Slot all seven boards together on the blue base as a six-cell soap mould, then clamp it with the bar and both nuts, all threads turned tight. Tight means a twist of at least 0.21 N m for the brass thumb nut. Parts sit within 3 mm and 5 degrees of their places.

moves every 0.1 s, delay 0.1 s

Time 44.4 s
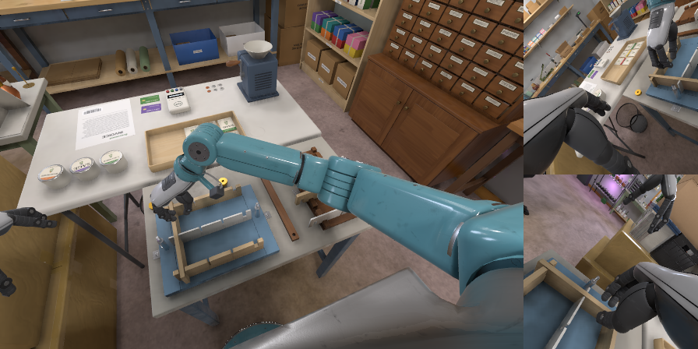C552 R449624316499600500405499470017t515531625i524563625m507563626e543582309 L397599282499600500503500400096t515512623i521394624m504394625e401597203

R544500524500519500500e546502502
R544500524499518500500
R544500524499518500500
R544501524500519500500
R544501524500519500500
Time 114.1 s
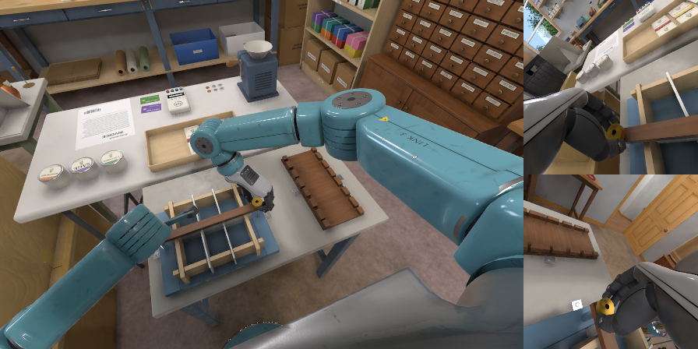C552 R498629327499600500586501450021t515527624i523564625m506562624e538557321 L436629303500600500578500438021t515472624i523436625m506437624e408596234

Ri498484495m500486494 Lt503476492i499513496m499506497
R501499500500501500500t505532488i498486496m500488495 L499500501500501500500t502479493i499510496m499505498
R501499500500502500500t504528490i499488496m500489496 L499500501500502500500t502483495i499508497m500503499
R501500500500507500500t503523492i499490497m500492497 L499500501500507500500t502486496i498507498m500501499
R501500500500513499500t503518495i499493498m500494498 L500500501500512500500t502487496
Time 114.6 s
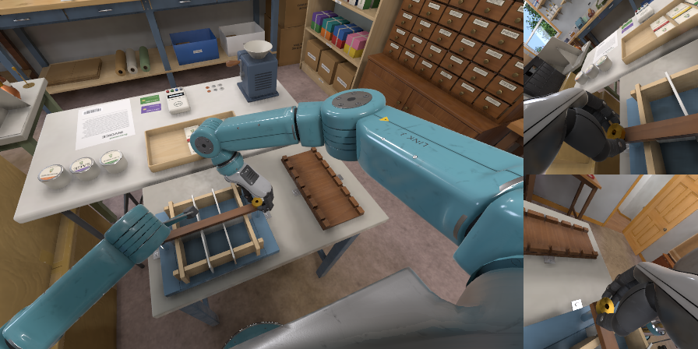C552 R498629327499600500585501448020t514528624i524564625m506562624e538558321 L436629303500600500577500436021t515472624i524436625m506437624e408596234

R501500500500522499500t502513497i499496499m500496499 L500500501500521500500
R501500499500531500500t502510498i499497499m500498499 L500500502501531500500t502484495i499509497m500503499
R501500499500540500500t502509498i499498499e519504503 L500500502501541500500t502477493i499512496m500506498e464477483
R501500499500547500500t502509498m499499499 L500500501500547500500t503473490i498514495m500508497
R500500500500550500500t502511497m499498499 L501500501500550500500t503472490
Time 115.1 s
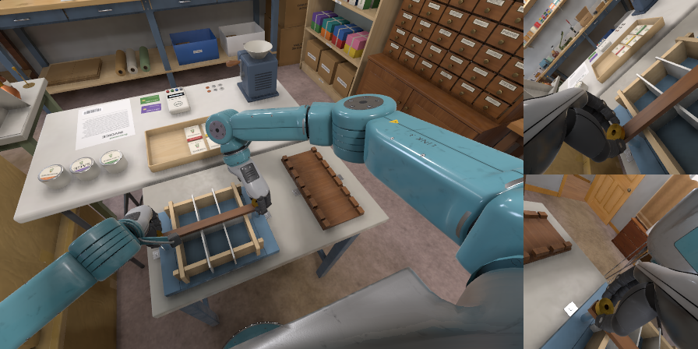C552 R498629327500600501546501411022t514526625i523564625m507563624e542560322 L436629303499600500533500406021t515473624i524437625m506437623e397589227

R500500499499551500500t503516496i500495499m500496499 L501500501500551499500
R500500499499550500500t503521494i499492498m500493498e543504500 L501500500500550499500t504473491
R500500499499549501500t504524492i499491497m500492497 L501500500500549499500t504476492i499512496m500505498
R501500499500547501500t504523493i499492498 L501500500500547499500t504479494i499511497m500504499e487470515
R501500499499545501500t504521494m500494497 L501500500500545499500t503481494i499510497m500503499
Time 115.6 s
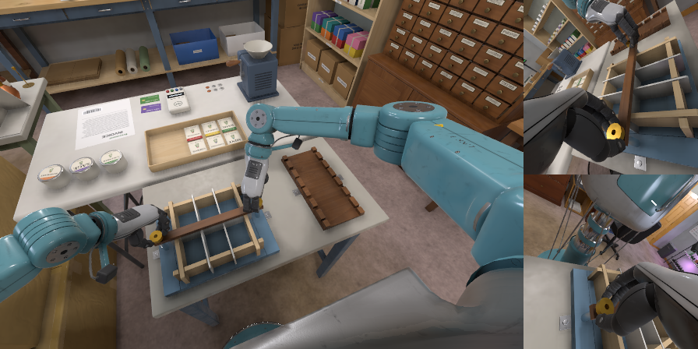C552 R497629328500600501458501409020t514527624i523563625m506562624e563562322 L437629303499600500446499416020t514472624i524436625m506437623e383573224

R500500499499545500500t504520494i499493498 L501500500500545499500t503483495i498509497
R500500499499547500500t504518495i499494498m500494498e539495491 L501500500500546499500t502485496i498508498m500502500
R500500499500547501500t503515496i499495499m499495499 L501500500500547499500t502486496m500502499
R500500498500545501500 L502500500500545499500t502484496i499510497m500503499
R500500498500543501500t503514496m500496498e523505487 L502500500500543500500t502483495m500504498
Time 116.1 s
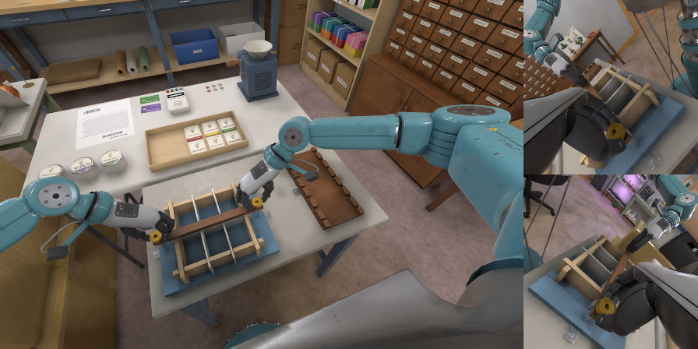C552 R497629328501600501404501470021t514527624i524564625m506563625e583561318 L437629303500600500401500484021t515472624i523435625m506436624e384567237

R499500497499542501500m500496498e518524480 L501500499500543500500t502481494i499511496
R499500498499543501500t503512497i499496498e512533478 L501500499499544500500
R499500499500546500500m500496499 L501500499499546501500t502480494i498511497m500505499
R499500499501549500500t505514496i499495498m500495498 L501500499500549501500t502478492i498513496m500506498e529490535
R499499499501551501500t505519494i499492498m500493497 L500500498500550501500t502477492
